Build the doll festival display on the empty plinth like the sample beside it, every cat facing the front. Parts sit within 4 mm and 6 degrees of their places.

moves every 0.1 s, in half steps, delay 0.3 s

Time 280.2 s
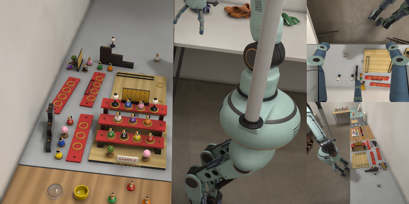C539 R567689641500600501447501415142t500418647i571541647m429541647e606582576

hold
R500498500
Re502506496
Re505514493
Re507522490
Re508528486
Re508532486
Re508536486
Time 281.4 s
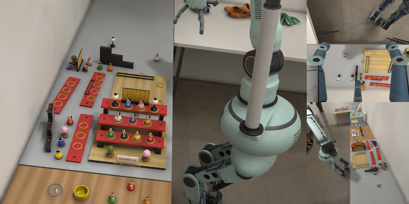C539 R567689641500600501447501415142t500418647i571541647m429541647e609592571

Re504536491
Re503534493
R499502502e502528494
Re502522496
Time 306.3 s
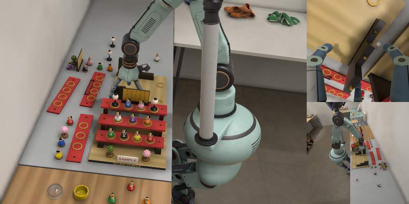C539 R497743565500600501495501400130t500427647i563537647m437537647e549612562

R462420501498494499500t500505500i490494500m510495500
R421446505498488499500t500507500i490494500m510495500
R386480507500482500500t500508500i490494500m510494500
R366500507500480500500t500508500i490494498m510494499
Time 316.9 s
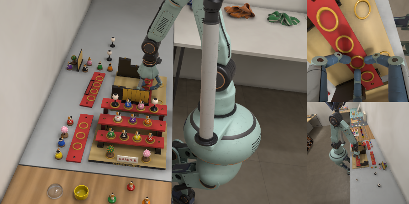C539 R519751585500600505546504411037t500472633i523513633m478511632e554610568

R498494499500502500500
R498482499
R493466495500504500500
R484450487500510500500
R470438474500518500500
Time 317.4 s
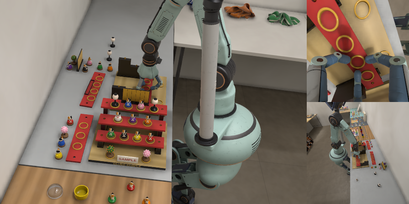C539 R518749585500600505545504411039t500472633i524514633m476513632e556610567

R453430462499528502500
R436426446499538502500
R423428432497548501500
R417432425497552501500
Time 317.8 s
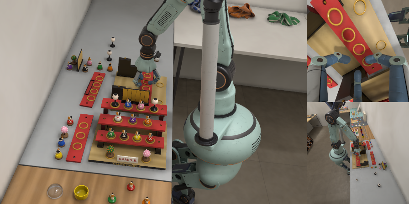C539 R512736579500600505533505406039t500472633i524514633m476513632e564606562

R417436420497554501500
R415440415497554503500
R415444411497554503500
R416464407497554501500
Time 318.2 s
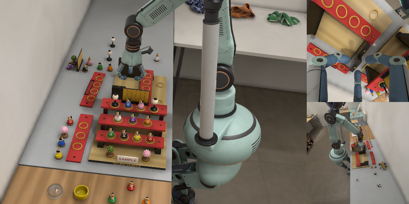C539 R495721564501600504495504400039t500472633i524514633m476513632e564606560

R417492401497556501500
R419526400497556501500
R427552403498552504500
R432570405498550504500
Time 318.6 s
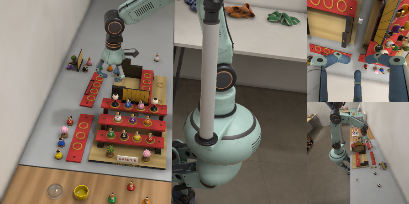C539 R477713543501600503455503411039t500472633i524514633m476513632e552610555

R436578407497548503500
R444582417497544501500
R456586431497536501500
R471582451497526503500
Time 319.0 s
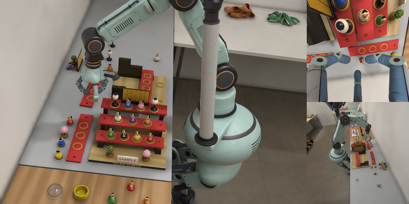C539 R461726522500600501425501433039t500472633i524514633m476513632e533620546

R483574473499516502500
R492560488
R496542494499502502500
R498526499
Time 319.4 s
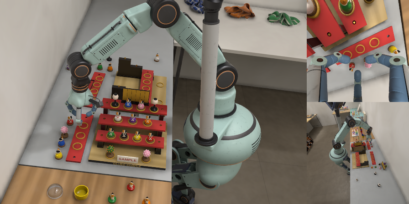C539 R454743511501600501413501450039t500472633i524514633m476513632e521632538

R499514502
R500508500
R500504500
R500502500
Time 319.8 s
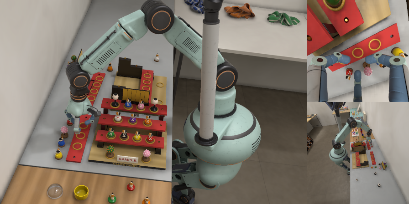C539 R454749510500600500413500451039t500472633i524514633m476513632e518635537

hold
hold
R500512500t500498500i501501500m498501500
R503524499498500499500
R503536499i501501500
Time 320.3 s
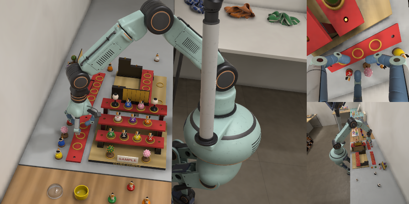C539 R454750510500600500413500451039t500472633i524514633m476513632e518635537

R500544500
R500540500
R500530500
R500518500
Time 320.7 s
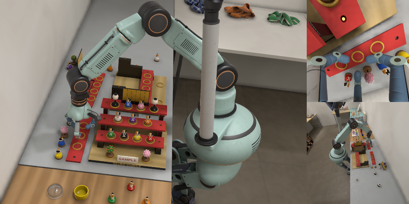C539 R454757510500600500413500451043t500470633i525515633m474514632e515639536

R500512500
R500506500
hold
hold
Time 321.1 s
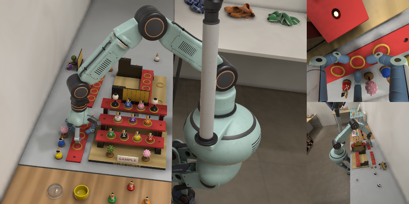C539 R454762509500600500413500451043t500470633i525515633m474514632e513642536

R500502500
R500504500
hold
hold
Rt500506500i496498500m504498500
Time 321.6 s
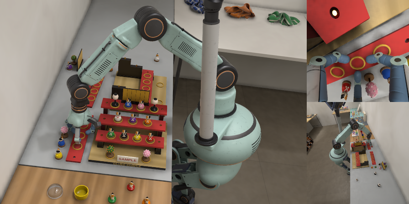C539 R454762509500600500413500451043t500470633i525515632m474514632e513642535

hold
Rt500505500i496498500
Rt500503500i496498500m504498500
Rt500498500i496497500
Ri501500500m504498500
Rt500501499i498499499m502499499
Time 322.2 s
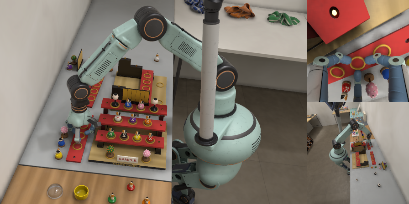C539 R454762509500600500413500451033t500476633i521513632m479512632e513642535

Rt500504499i496498498m504498498
hold
Rt500504499i495497498m504498498
R500496500
R500484500
R500466500t500504498
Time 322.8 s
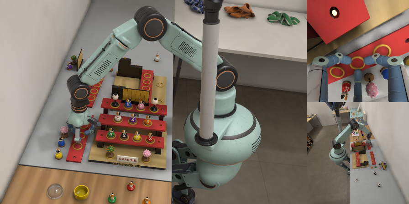C539 R454762509500600500413500451031t500475633i520512632m480511632e513642535

R500446500i495497497m505497497
R500426504t500505497i494496496
R503406512i493496496m506496497
R510396533t500506496i492495495m507495496
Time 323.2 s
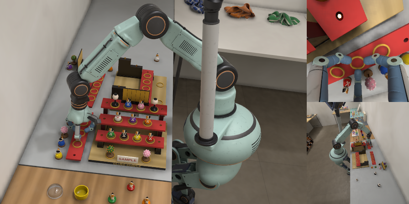C539 R454756510500600500413500451031t500475633i520512632m481511632e516638536

R520398559
R528406582t500507496i491495495m508495495
R537422595
R543430602
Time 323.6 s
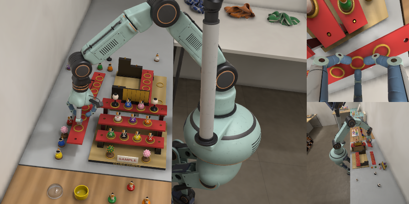C539 R456734517500600499413499451031t500476633i520512632m481512632e526626543

R547434603
R551440605
R558446608
R563458606
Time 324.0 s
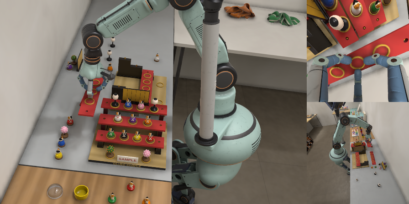C539 R465718538500600499413499451031t500476632i520512632m480512632e541615553

R569470608
R573488608501500498500
R577506603
R576530596
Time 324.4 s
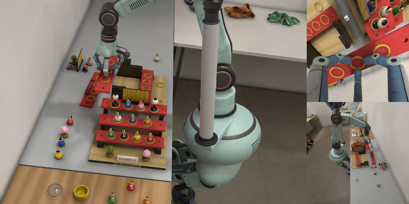C539 R479709561500600499413499451031t500476632i520512632m480512632e557608560

R572560586
R565578572
R555580559
R544576543
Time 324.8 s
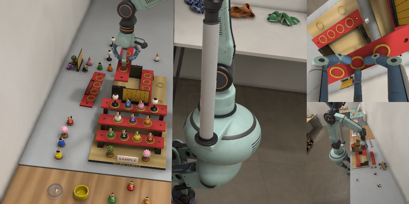C539 R496715582500600499413499451031t500476632i520512632m480512632e566605562

R526570525
R512556512
R505540504
R501524503
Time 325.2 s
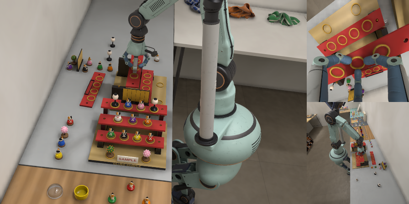C539 R505731591500600499413500451031t500476632i520512632m480512632e561608565

R500512500
R500504500
hold
R500500500
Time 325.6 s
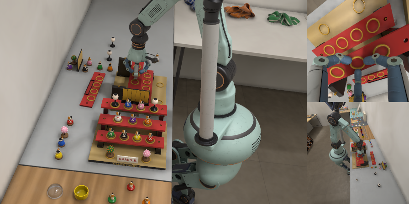C539 R505737592501600500413500451031t500476632i520512632m480512632e557609568

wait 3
R497504501499500502500
R496506500497500503500
R494508499497500503500
R494506499
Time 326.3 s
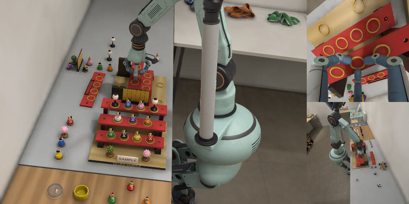C539 R505738592500600500413500451031t500476632i520512632m480512632e556610568

R496506500499498502500
hold
R500504500
R500506500
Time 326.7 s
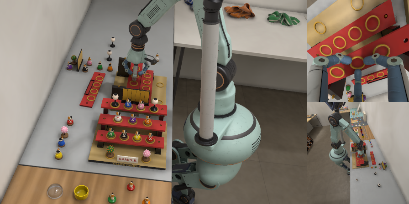C539 R504740592498600498413498451031t500476632i520512632m480512632e555610569

R500508500
R500508500
R500508500
R500508500
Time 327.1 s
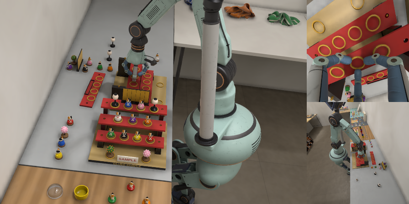C539 R504741592498600498413497450031t500476632i520512632m480512632e554611569

hold
hold
hold
R500500500t500504498i495497497m504497498
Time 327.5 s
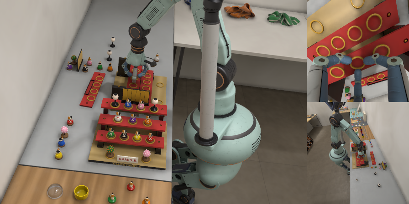C539 R504742592498600498413497450031t500476633i520512632m480512632e553611570

Rt500499500i499500500m501500500
Rt500498500i502501500m498501500
Rt500496500i503502500m497502500
Rt500497500
Ri503501500m497501500
Rm498501500
hold
